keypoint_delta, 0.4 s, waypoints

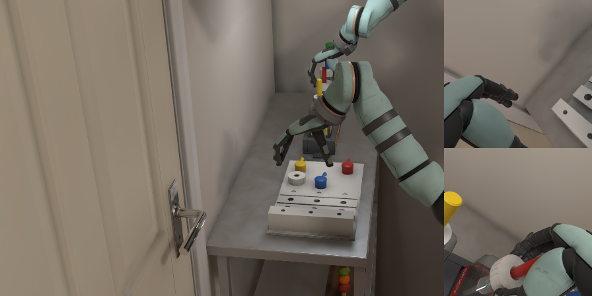R 229 680 1750, 0 100 -1, -85 0 52, 35, tips 13 15 104, 20 63 105, 5 63 105. L 120 638 1225, 0 100 -1, 95 0 -31, 81, tips 13 10 103, 18 -89 104, 3 -89 105. Base. Camera 828, -3 44 90, 100 7 0

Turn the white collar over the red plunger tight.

R500501499483499506515499499t501514498i499492499m500491498 L500500500 B500500500
